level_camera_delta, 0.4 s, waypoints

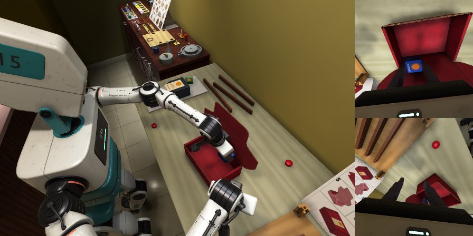R 132 702 244, 27 92 29, -87 10 49, 70. L 132 757 455, 30 94 16, -49 0 87, 51. Base. Camera 874, -8 74 67, 99 11 0

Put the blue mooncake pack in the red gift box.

R500500500 L500539501500501500498 B500500500
